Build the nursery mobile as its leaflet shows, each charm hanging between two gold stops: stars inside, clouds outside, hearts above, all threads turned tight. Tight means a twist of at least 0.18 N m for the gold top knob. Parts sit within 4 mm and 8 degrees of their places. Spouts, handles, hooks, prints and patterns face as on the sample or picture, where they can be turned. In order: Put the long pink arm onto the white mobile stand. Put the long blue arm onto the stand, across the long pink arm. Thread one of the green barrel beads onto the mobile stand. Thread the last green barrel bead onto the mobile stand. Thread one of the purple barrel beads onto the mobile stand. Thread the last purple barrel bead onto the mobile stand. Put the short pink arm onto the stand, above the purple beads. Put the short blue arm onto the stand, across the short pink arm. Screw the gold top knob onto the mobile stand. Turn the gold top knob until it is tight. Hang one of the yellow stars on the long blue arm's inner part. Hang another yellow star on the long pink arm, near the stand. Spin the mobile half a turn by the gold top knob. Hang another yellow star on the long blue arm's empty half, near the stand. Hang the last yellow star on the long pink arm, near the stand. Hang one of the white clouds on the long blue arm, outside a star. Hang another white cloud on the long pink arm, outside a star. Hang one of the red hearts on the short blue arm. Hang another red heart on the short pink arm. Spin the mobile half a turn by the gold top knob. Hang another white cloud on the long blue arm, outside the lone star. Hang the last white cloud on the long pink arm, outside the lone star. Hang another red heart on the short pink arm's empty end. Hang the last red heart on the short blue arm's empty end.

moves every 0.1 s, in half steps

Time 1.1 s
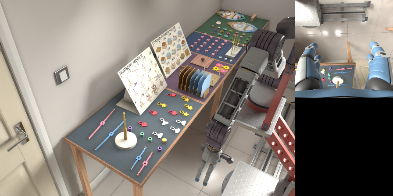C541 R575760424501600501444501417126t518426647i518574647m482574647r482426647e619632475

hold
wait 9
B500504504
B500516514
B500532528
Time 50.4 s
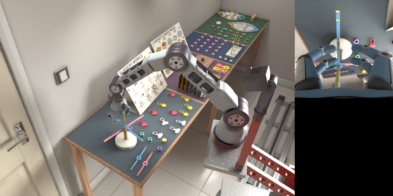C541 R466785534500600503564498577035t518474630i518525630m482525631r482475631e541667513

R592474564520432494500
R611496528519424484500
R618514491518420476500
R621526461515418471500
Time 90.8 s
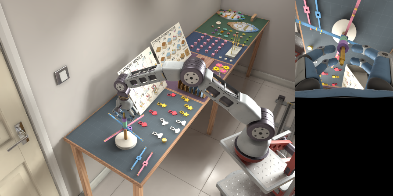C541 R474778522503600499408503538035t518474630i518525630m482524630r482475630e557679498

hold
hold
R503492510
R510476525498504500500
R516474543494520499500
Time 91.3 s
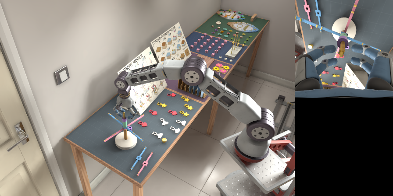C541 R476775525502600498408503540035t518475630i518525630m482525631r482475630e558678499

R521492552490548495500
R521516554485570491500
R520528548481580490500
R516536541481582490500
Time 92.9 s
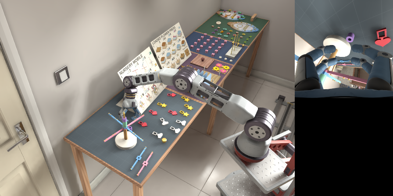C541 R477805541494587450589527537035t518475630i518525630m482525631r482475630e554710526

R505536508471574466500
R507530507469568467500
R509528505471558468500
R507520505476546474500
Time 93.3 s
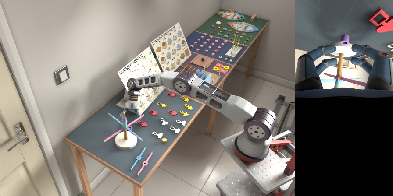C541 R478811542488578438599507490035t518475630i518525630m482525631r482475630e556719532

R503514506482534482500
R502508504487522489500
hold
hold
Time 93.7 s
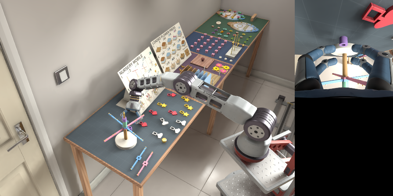C541 R479812542485574434597499476035t518475630i518525630m482525631r482475630e557723535

hold
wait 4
R497516486
R493530470502502498500
R491538463
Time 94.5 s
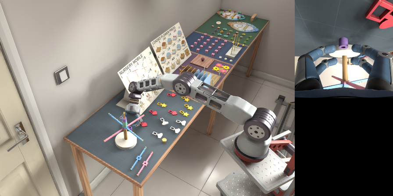C541 R478816539485574435597499476035t518475630i518525630m482525631r482475630e556723533

R491532471
R494522482
hold
R500500500
hold
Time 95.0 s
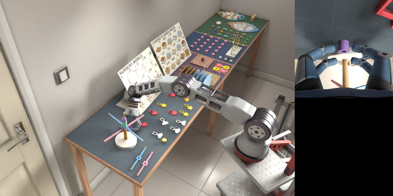C541 R477820535485574435597499476035t518475630i518525630m482525631r482475630e554724531

hold
Rt500504500i500497500m500496500r500503500
Rt500506500i500493500m500495500r500506500
Ri500490500m500495500r500509500
Ri500495500m500495500r500504500
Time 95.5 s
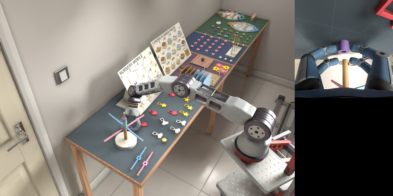C541 R477820536485574435597499476024t518480630i518520630m482521631r482480630e554724531

Rt500502500i500495500m500495500r500504500
Rt500497500i500499500m500499500r500500501
Rt500499499i500496498m500498498r500503499
Rt500501499i500495498m500497498r500504498
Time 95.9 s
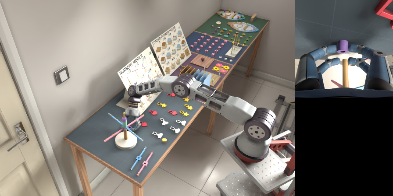C541 R477820536485574435597499476022t518479630i518516630m482517630r482483630e554724531

R501492506t500504499i500494498m500495498r500506498
R504476520t500504499
R493452533504500504500t500504499i500495498m500496499r500504499
R473430541511498511500t500505499i500494498
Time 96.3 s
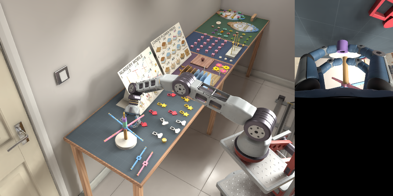C541 R477815539484575436597499476019t518480630i518515630m482512628r482489628e555723533

R456408530517496513500r500502500
R451390514517492513500
R459380490513488509500
R473378470508482503500
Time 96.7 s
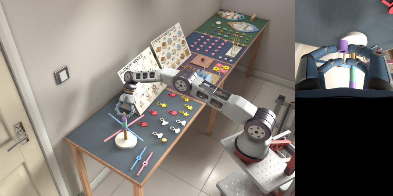C541 R468795543481580443598510481018t518480631i518515631m482511628r482491628e555714530

R490376455504480498500
R503380444499478494500r500499500
R513382439497478492500i500494498m500500501
R516390432495478490500t500503499m500501501
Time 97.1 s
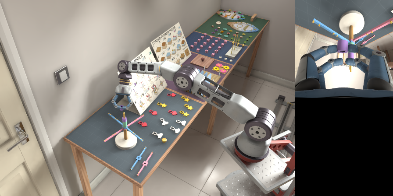C541 R468770532492581442600507496018t518481631i518515631m482511628r482490628e555704523

R518402428491478491500i500495498r500499501
R518422426487480489500r500499501
R516450430487484489500t500502498i500496498m500502500r500498501
R513478441487486491500t500502499m500502501
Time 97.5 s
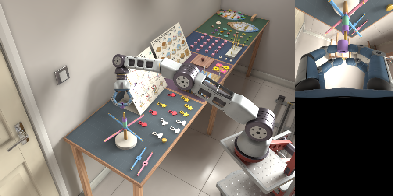C541 R472753518505577436600501509019t518480631i518515631m482512629r482489629e553699516

R510504459490490495500i500497499r500498501
R504522480t501503499i500495498m500499500r500501500
R504522496t501504498i500493497m500497499r500502499
hold
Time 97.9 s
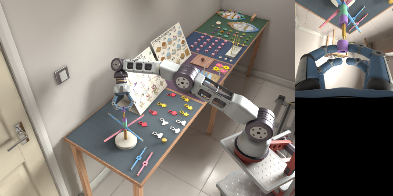C541 R473756512510574433599499514019t519480631i518515631m482512629r482489629e553699515

R500504502r500502499
Ri500494497m500500499
Rm500501500r500499500
Ri500495498
Rt499503499
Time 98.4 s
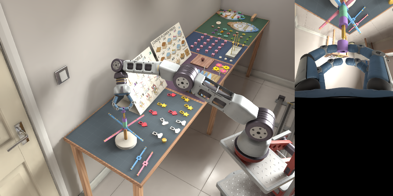C541 R473756512510574433599499513018t519480631i518515631m482511629r482489629e553699515

Ri500496498m500501501
hold
hold
Rm500501500
R504502500498502500500r500499501
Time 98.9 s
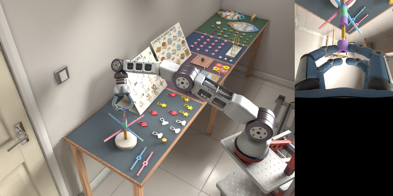C541 R473756512510574433599499513019t518480631i518515631m482512629r482489629e553699515

R504504500
R504506500
R500510500i500495498m500499500r500501500
R500510500r500501499
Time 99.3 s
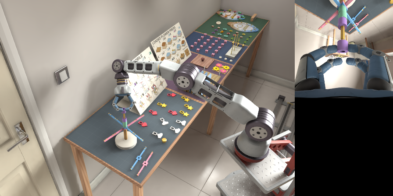C541 R474757512509573433599499512019t518480631i518515631m482513629r482488630e553698515

R500512500
R502510500
R500510500
R500510500
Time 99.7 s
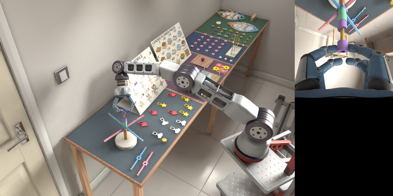C541 R474759512509573433599499513019t518480631i518515631m482512629r482489629e553698515

R500512500
R500510500
R500508500
hold
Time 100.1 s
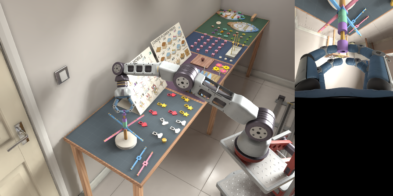C541 R474762512509573433599499513019t518480631i518515631m482512629r482489629e553699515

hold
hold
R500518500
R500534500
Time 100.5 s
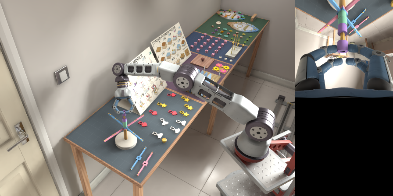C541 R474764512509573433599499513019t518480631i518515631m482512629r482489629e553699515

R500538500
R500524500
R500514500
hold
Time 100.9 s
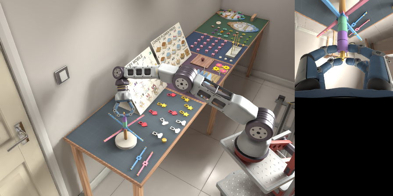C541 R474768512509573433599499513019t518480631i518515631m482512629r482489629e552701515

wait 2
Rt500502499i500497499
Rt500500499i500499500
Rt500499500i500501500m500501500r500499500
Rt500499500
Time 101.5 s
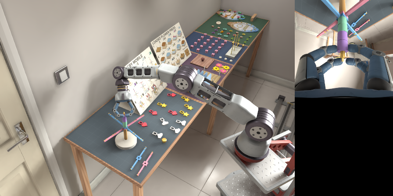C541 R474768512509573433599499513021t518479631i518516632m482512629r482489629e552701515

Rt500499500i500501499m500502500r500498500
Rt500498500i500501500m500502500r500498500
Rt500495500i500505500m500506500r500494500
Rt500493500i500509500m500511501r500489501
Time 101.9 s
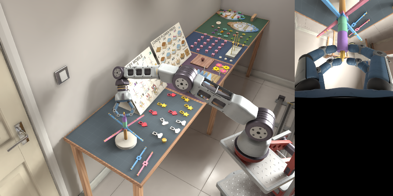C541 R474768512509573433599499513025t518477631i518518631m482515629r482486629e552701515

Rt500496500m500510501r500489501
Rt501500500i500505499m500507501r500492501
R499504508r500496501
R496508522t500502500
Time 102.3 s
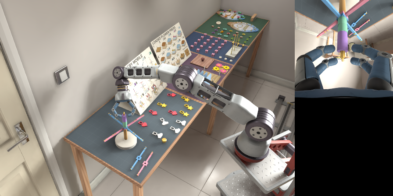C541 R474768513509573433599499513036t519474631i518525631m482524630r482476630e552701516

R486502541503496508500
R471480557512488523500m500501500
R455446558524480540500
R442410547533472553500
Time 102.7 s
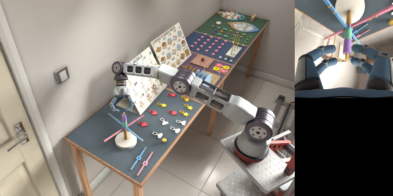C541 R468765523503579439597512520035t518475631i518526630m482525630r482475630e551708519

R436394526539466559500
R436398508541460557500
R444428477539450551500
R450476440536440541500
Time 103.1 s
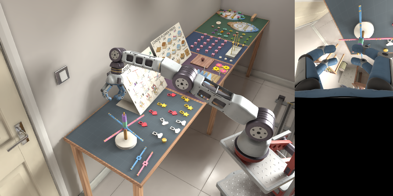C541 R455746525484590459576538552035t518475631i518526630m482525630r482475630e552699513

R466524409531436529500
R482562393524436518500
R502582391517442509500
R516590392512446503500
